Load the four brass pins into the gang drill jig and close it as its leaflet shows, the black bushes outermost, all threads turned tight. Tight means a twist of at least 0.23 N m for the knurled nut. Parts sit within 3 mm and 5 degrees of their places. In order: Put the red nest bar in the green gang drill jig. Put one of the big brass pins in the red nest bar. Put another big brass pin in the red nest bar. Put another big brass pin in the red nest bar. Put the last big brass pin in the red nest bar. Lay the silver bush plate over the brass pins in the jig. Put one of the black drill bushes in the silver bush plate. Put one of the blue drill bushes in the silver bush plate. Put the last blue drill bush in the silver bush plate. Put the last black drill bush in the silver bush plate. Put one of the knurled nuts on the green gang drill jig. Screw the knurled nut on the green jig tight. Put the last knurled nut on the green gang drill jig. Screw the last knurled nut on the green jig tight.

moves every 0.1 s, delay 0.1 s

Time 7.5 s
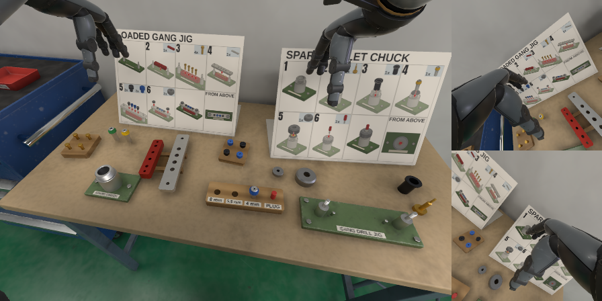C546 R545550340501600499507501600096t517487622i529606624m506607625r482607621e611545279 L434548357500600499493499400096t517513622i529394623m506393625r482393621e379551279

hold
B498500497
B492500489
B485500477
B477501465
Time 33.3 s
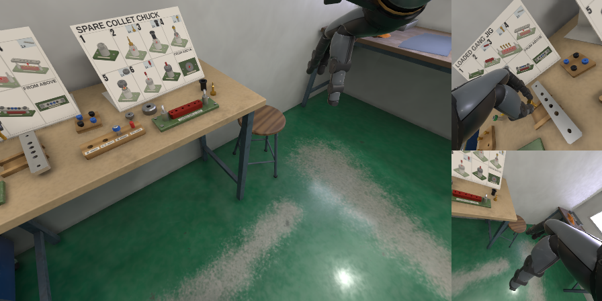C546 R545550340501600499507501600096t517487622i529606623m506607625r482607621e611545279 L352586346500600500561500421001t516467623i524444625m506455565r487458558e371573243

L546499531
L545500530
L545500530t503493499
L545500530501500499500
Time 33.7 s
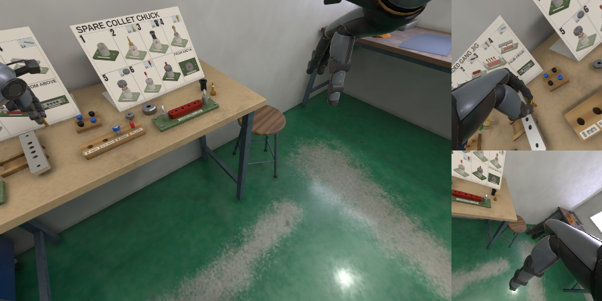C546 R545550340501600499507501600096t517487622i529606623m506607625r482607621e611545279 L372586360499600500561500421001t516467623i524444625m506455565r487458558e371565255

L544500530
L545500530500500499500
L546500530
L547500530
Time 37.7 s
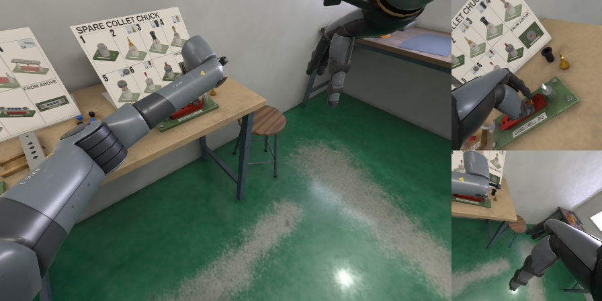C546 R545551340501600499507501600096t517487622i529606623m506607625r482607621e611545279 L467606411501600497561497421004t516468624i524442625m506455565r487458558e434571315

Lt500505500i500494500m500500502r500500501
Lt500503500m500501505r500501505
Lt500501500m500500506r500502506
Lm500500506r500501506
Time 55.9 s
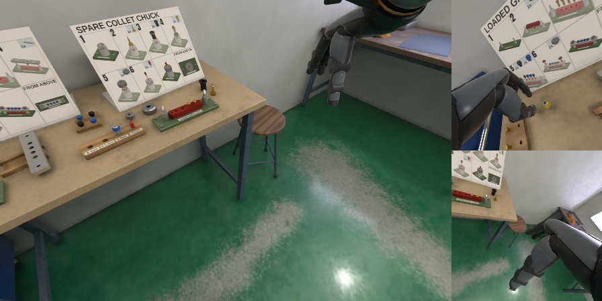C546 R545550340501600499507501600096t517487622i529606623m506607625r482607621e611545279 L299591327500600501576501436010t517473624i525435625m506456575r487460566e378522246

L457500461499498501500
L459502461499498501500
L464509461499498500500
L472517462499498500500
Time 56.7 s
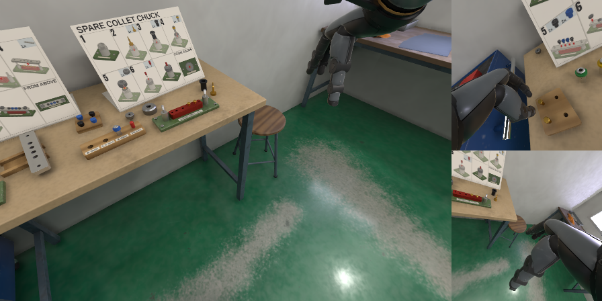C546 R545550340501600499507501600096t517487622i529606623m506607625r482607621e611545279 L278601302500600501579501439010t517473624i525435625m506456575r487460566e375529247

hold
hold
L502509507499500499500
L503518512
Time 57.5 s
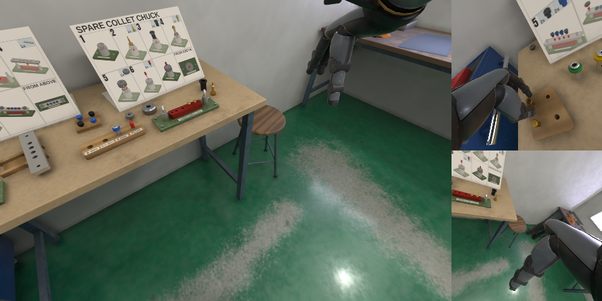C546 R545550340501600499507501600096t517487622i529606623m506607625r482607621e611545279 L279610305500600500579499439010t517473624i525435625m506456575r487460566e373534249

hold
Lt500496500i500505500
Lt500494500i499507500
Li499507500
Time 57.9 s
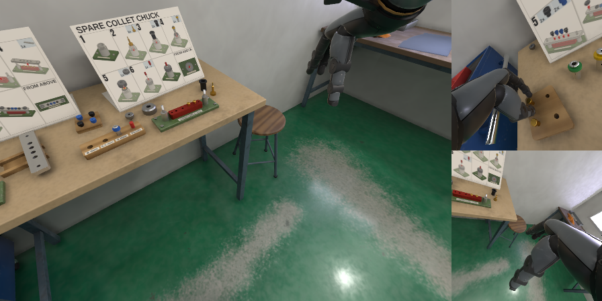C546 R545550340501600499507501600096t517487622i529606623m506607625r482607621e611545279 L279609305500600500579500439008t517471624i525437626m506456575r487460566e373534249

L500500500t500495500i499507500
Lt500495500i499507500
Lt500497499i499505498
Lt501496498i500506497m500500497r500499498
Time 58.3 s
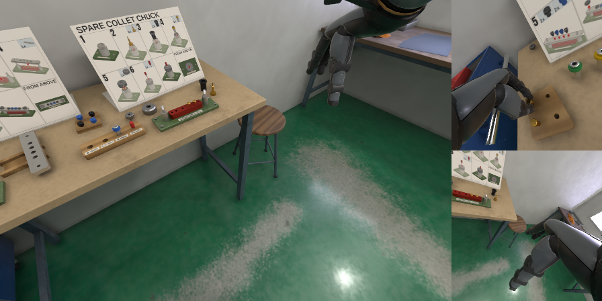C546 R545550340501600499507501600096t517487622i529606623m506607625r482607621e611545279 L279609305500600500579500439001t516467624i524443627m506456575r487460566e373534249

Lr500500497
Li500504498m500500497
Lm500500497r500500497
hold
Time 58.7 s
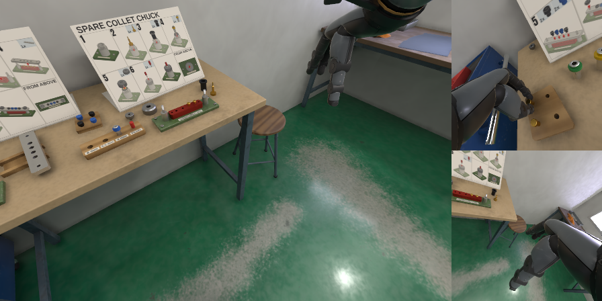C546 R545550340501600499507501600096t517487622i529606623m506607625r482607621e611545279 L279610305500600500579500439001t516467623i524443625m506456571r487460563e373534249

L500497500t501494499i499505498m500500498r500499498
L500486500t501493499i499506498m500500498r500499498
L501472501m500500497r500499498
L506459505500501500500t502493498i499507498r500499498
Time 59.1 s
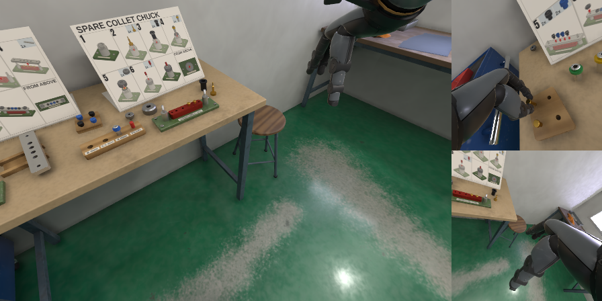C546 R545550340501600499507501600096t517487622i529606623m506607625r482607621e611545279 L279605305500600500579500439000t516467624i524443625m506456569r487459561e373533248

L512453512500502500500t502494498m500500498r500499498
L522461525500503500500m500499498
L530474535
L535488542500502499500
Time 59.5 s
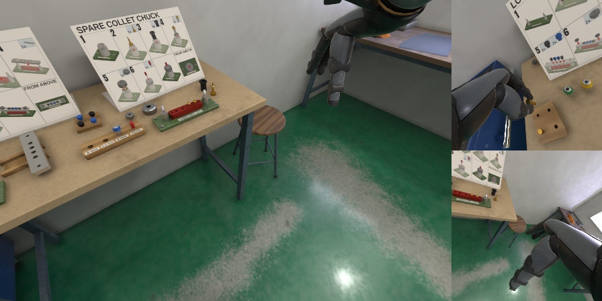C546 R545550340501600499507501600096t517487622i529606623m506607625r482607621e611545279 L286588313500600500577500437001t516467623i524444625m506456566r487458559e376525246

L536496544500502499500
L536500544500502500500
L537501543500502500500
L537501543500502500500
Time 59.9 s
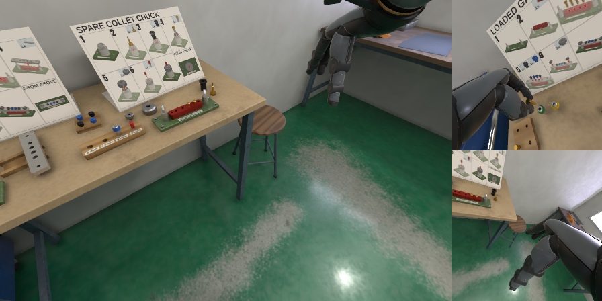C546 R545550340501600499507501600096t517487622i529606623m506607625r482607621e611545279 L301586332500600499576500435001t516467623i524444625m506455565r487458559e377523247

L538501544500502499500
L538501542501502499500
L538501541501502500500
L540500539500502500500
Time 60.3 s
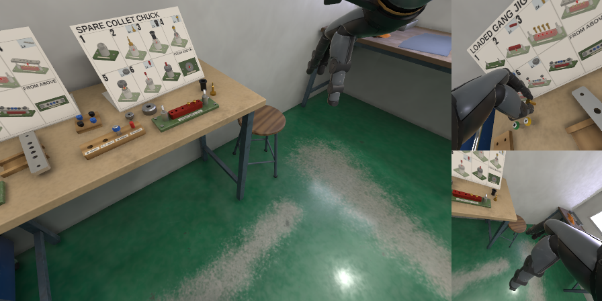C546 R545550340501600499507501600096t517487622i529606623m506607625r482607621e611545279 L318587350500600499574499433001t516467623i524444625m506455565r487458559e374530250

L542500538500502500500
L544500537500502500500
L544500534500502500500
L546500532500502500500
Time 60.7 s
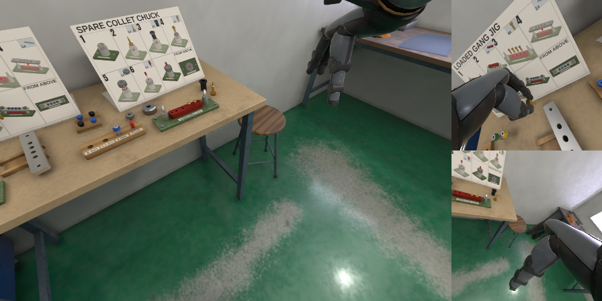C546 R545550340501600499507501600096t517487622i529606623m506607625r482607621e611545279 L336586367500600499572499431001t516467623i524444625m506455565r487458559e372545259

L547501530500502500500
L548501528501502500500
L550501526500502499500
L551500524500502499500t503493498r500500499
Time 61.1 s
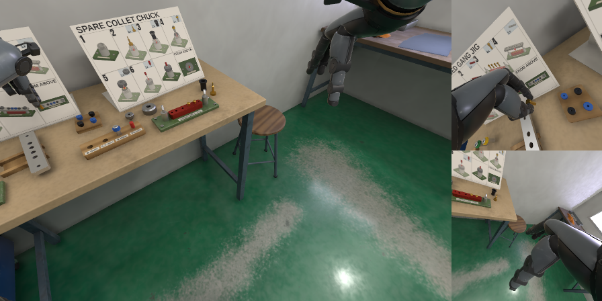C546 R545550340501600499507501600096t517487622i529606623m506607625r482607621e611545279 L360586381500600499570499429001t516467623i524444625m506455565r487458559e376556274

L551500522500502500500e513509524
L553501520500502500500e514507524
L554500518500502500500e516507525
L554500516500502500500e517507524
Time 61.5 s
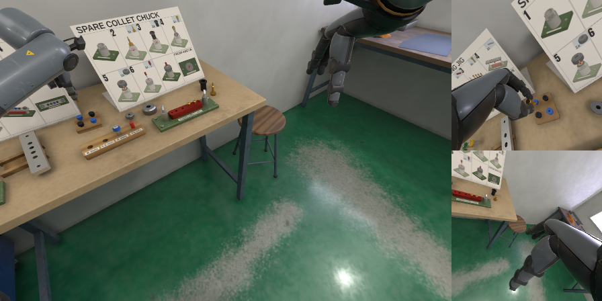C546 R545550340501600499507501600096t517487622i529606623m506607625r482607621e611545279 L380586389500600499568499427001t517467623i524444625m506455565r487458558e380559282

L554500515e519507524
L554501515500502500500e521505525
L555500516
L554500515500502499500
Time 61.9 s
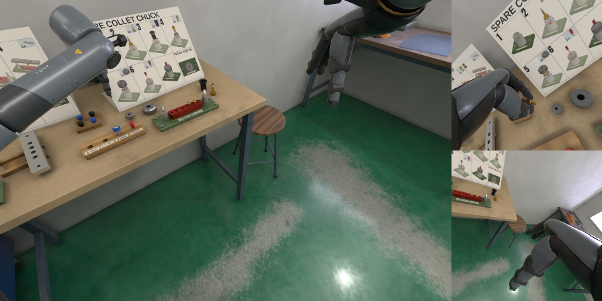C546 R545550340501600499507501600096t517487622i529606623m506607625r482607621e611545279 L407586397500600499566500425001t517467623i524444625m506455565r487458558e392562296

L554500515500502499500
L555501515500502500500
L555500515500502500500
L555501515e535495521
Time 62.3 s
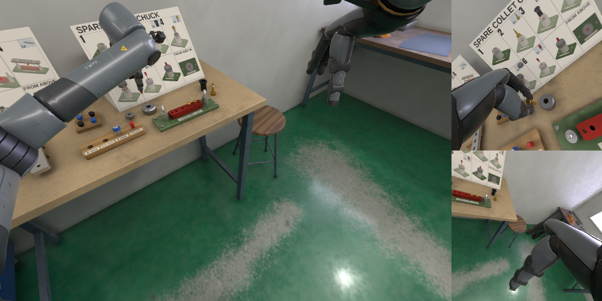C546 R545550340501600499507501600096t517487622i529606623m506607625r482607621e611545279 L431586404500600499564499423001t517467623i524444625m506455565r487458558e406563306

L554504513500502500500
L551514505
L543525496501502500500
L530528490
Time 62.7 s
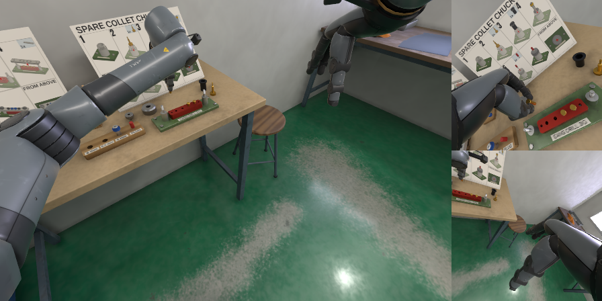C546 R545550340501600499507501600096t517487622i529606623m506607625r482607621e611545279 L450590406500600499562499422001t517467623i524444625m506455565r487458558e416563312

L516524489500501500500
L506514493
hold
hold
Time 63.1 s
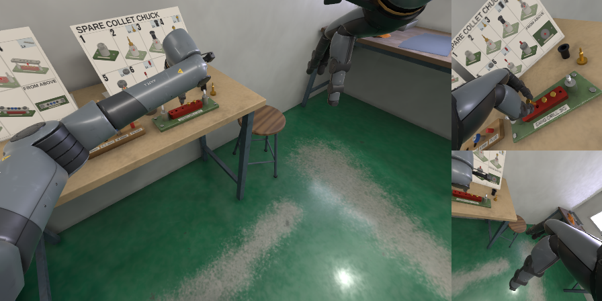C546 R545550340501600499507501600096t517487622i529606623m506607625r482607621e611545279 L457599403500600499561500421001t517467623i524444625m506455565r487458558e418568311

Lt502494499
L500500500
L502503500497501501500
L504505500494501503500
L502505500496500503500
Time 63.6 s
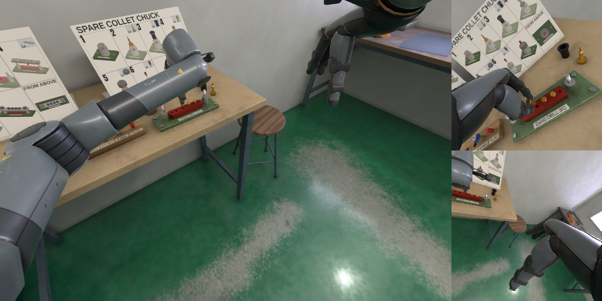C546 R545550340501600499507501600096t517487622i529606623m506607625r482607621e611545279 L457599403499600498561499421001t517467624i524444625m506455565r487458558e419568312

L500504500
L498503500
L498502500500500500500
L499502500
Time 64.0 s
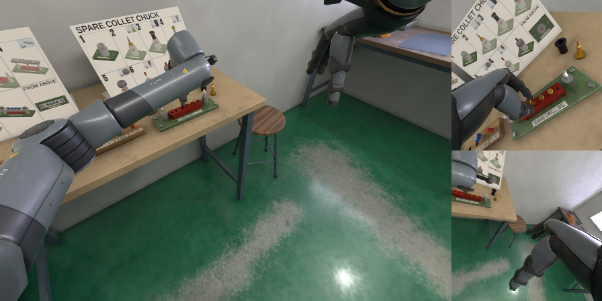C546 R545550340501600499507501600096t517487622i529606623m506607625r482607621e611545279 L457601403496600494561497421001t517467624i524444625m506455565r487458558e421568312

L501502500
hold
hold
Lt501493498i499506498
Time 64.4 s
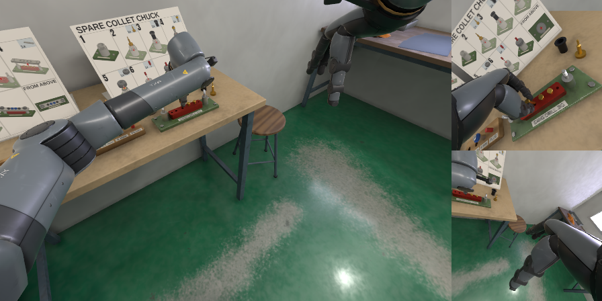C546 R545550340501600499507501600096t517487622i529606623m506607625r482607621e611545279 L457602403496600494561497421000t517467624i524445625m506455565r487458558e421568312

Lt501495499i500504499r500500501
Lm500500502r500501502
L500496500m500501502
L500493500t501496499m500501502r500501502
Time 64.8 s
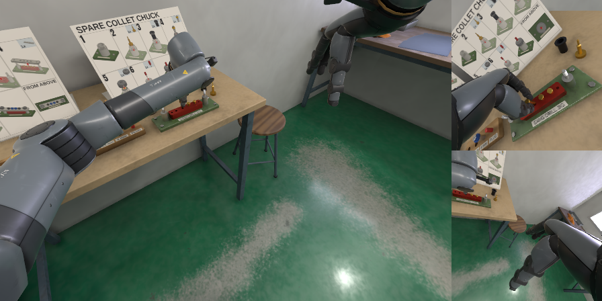C546 R545550340501600499507501600096t517487622i529606623m506607625r482607621e611545279 L457602403496600494561497421000t517466624i524444625m506455566r487458559e421568312

Lm500500502
hold
hold
L500501501493500498500
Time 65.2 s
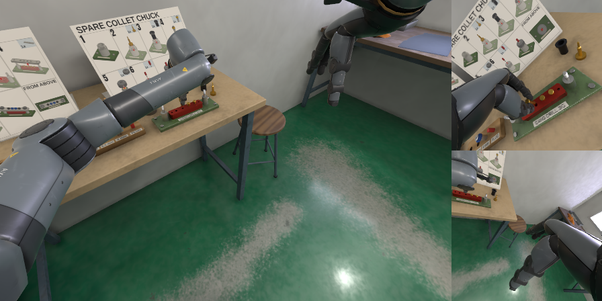C546 R545550340501600499507501600096t517487622i529606623m506607625r482607621e611545279 L457600403496600494561497421000t517466624i524444625m506456568r487459560e421568312

L500503502488500496500
L501502501491500497500
hold
L499500500
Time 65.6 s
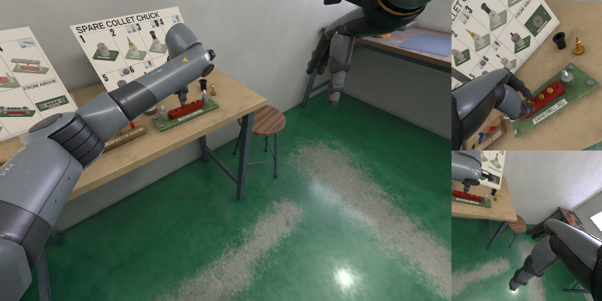C546 R545550340501600499507501600096t517487622i529606623m506607625r482607621e611545279 L458601403500598482561485422000t517466624i524444625m506456569r487459561e426566314

L498502500
L498503500
L499502501
L500502500
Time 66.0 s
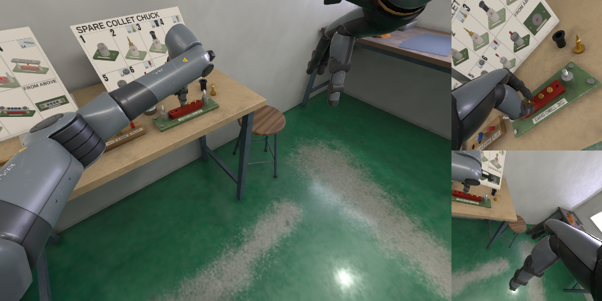C546 R545550340501600499507501600096t517487622i529606623m506607625r482607621e611545279 L457602403500598482561485422000t517466624i524444625m506456569r487459561e426566314

hold
hold
L500500500
hold
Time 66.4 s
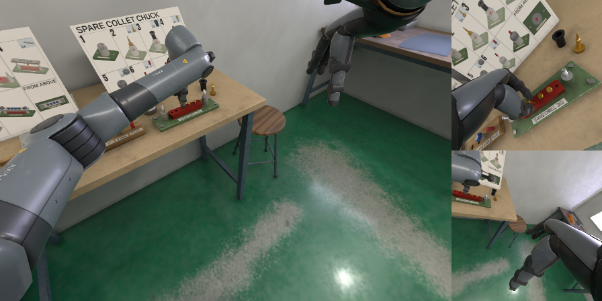C546 R545550340501600499507501600096t517487622i529606623m506607625r482607621e611545279 L457603403500598482561486422000t517467624i524445625m506456569r487459561e426566314

hold
L500504500
L500508499t501497499i500503499
L500507499t500499500i500501500
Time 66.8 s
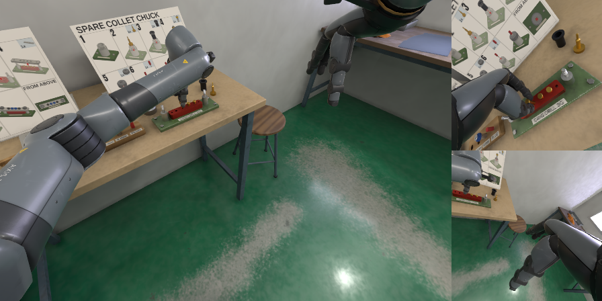C546 R545550340501600499507501600096t517487622i529606623m506607625r482607621e611545279 L457604403500598482561486422000t517467624i524445625m506456569r487459561e426567314

Lt500501500i500499500
Lt500501500i500498500
Lt500502500i500497500
Lt500502500i500497500
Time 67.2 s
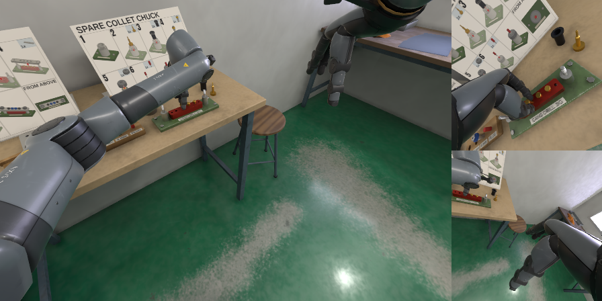C546 R545550340501600499507501600096t517487622i529606623m506607625r482607621e611545279 L457605403500598482561486422002t517468624i524444625m506456569r487459561e426567314

Lt500505500i501492500m500500501r500500501
Lt500504500i501490500m500500503r500501503
Lt500501500i501490500m500501505r500501504
Lr500501504
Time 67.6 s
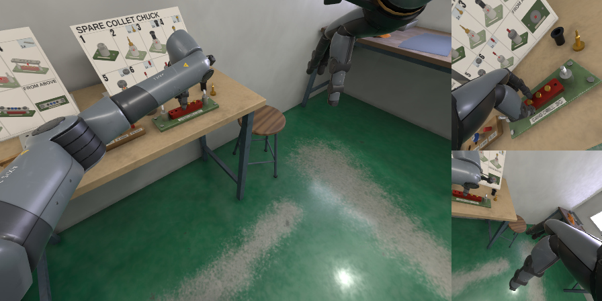C546 R545550340501600499507501600096t517487622i529606623m506607625r482607621e611545279 L457605403500598482561486422008t517472624i525439625m506456570r487459562e426567314

Lm500500503r500500503
Li500502500r500500502
Li500504500
hold
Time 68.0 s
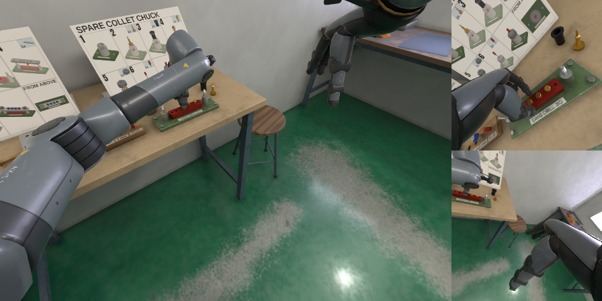C546 R545550340501600499507501600096t517487622i529606623m506607625r482607621e611545279 L457605403500598482561486422011t517471624i525432625m506456574r487460566e426567314

hold
L497488503501499500500t500501500i500499500
L493475508501498500500i500499500
L484467516501497500500
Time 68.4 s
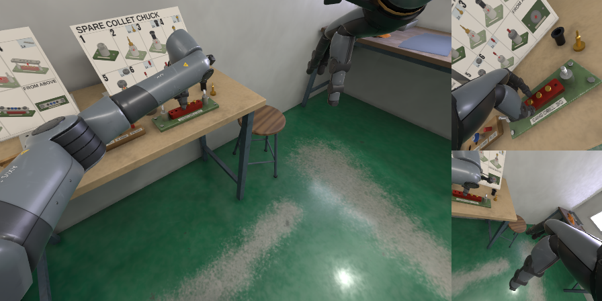C546 R545550340501600499507501600096t517487622i529606623m506607625r482607621e611545279 L456602404500598483561486422010t517472624i525435625m506456574r487460566e427565314

L475467521501496500500
L465473510502496500500e492482501
L458482494502496500500e468494494
L450492484502496500500e456505488
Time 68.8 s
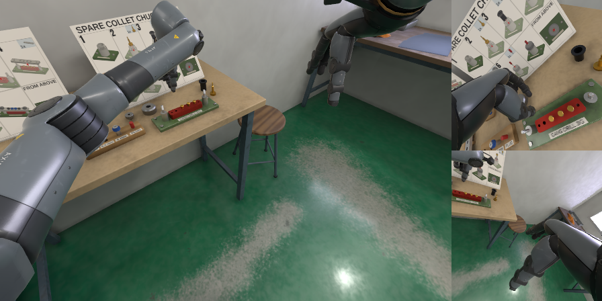C546 R545551340501600499507501600096t517487622i529606623m506607625r482607621e611545279 L446590410501599484565487425010t517472624i525435625m506456574r487460566e427558315

L447497482501496500500e456506483
L447500482501497500500
L447500482501497500500
L448500482501496500500
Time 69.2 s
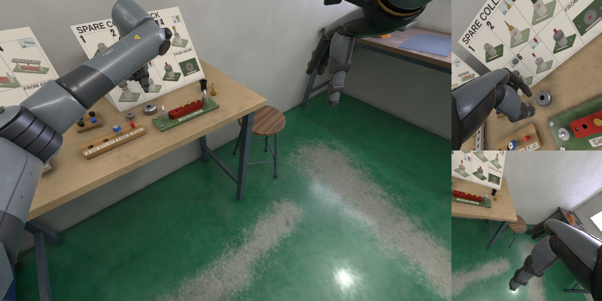C546 R545550340501600499507501600096t517487622i529606623m506607625r482607621e611545279 L425588403502599486569489429010t517472624i525435625m506456574r487460566e409560308

L448499482501496500500
L448499482501497500500
L447499481501496501500e472496476
L448500480501496501500e473493474
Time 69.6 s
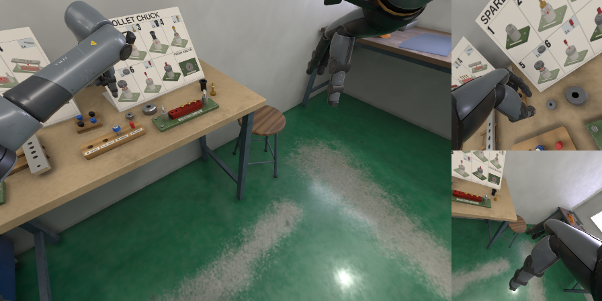C546 R545550340501600499507501600096t517487622i529606623m506607625r482607621e611545279 L402588395503599489573490432010t517472624i525435625m506456574r487460566e394562298

L448500478501496500500
L450499476501497500500
L450499474501497501500
L451499473501496501500
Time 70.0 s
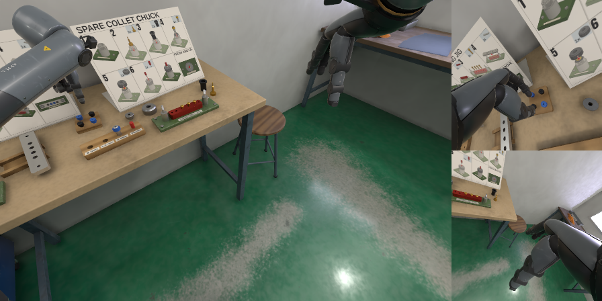C546 R545551340501600499507501600096t517487622i529606623m506607625r482607621e611545279 L376588385503600491577492437010t517472624i525435625m506456574r487460566e381558282

L452500472501496500500
L454500471501496500500
L454500469501496501500
L455499467501497501500
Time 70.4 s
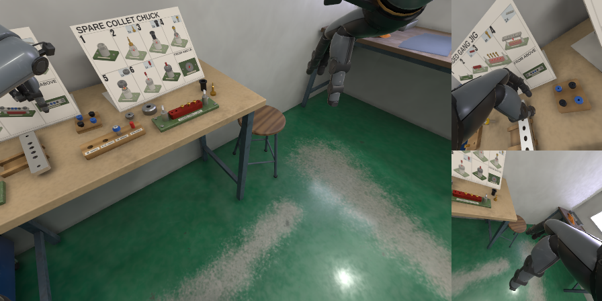C546 R545551340501600499507501600096t517487622i529606623m506607625r482607621e611545279 L355589372503600492581494441010t517472624i525435625m506456574r487460566e374553268

L456499465501497500500e492471465
L459500464501496500500e497463467
L460500463501496501500
L461500462501497501500
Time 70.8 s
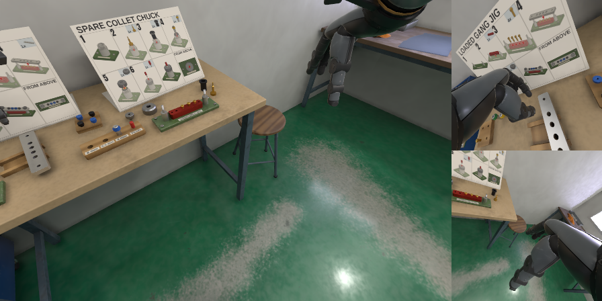C546 R545550340501600499507501600096t517487622i529606623m506607625r482607621e611545279 L339589359503600494583495445010t517472624i525435625m506456574r487460566e372543257

L462499461501497500500
L462499460501496500500
L462499459501496501500
L462500457501496501500
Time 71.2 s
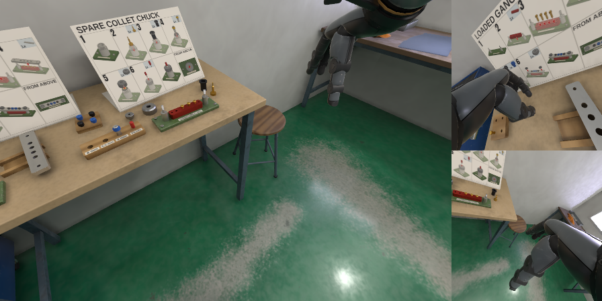C546 R545550340501600499507501600096t517487622i529606623m506607625r482607621e611545279 L319589340502600496586496450010t517472624i525435625m506456574r487460566e379520247

L462500457501496501500
L463500458501497501500
L463500458501497501500
L464503457501496501500
